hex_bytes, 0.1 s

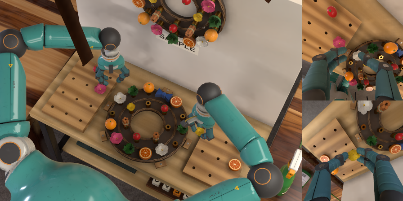R 188 1478 768, -1 100 1, -53 -1 85, 18, tips 0 -18 145, 12 17 146, -12 17 146. L -111 1496 981, -1 100 0, 100 1 4, 27, tips 0 22 144, 12 -22 146, -12 -22 146. Base. Camera 2428, 1 86 51, 100 -2 0

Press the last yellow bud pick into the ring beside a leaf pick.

8608EC804800800800F9D8008008008008008008008008008D477C801800800800BA4800800800800800800800800800800800800
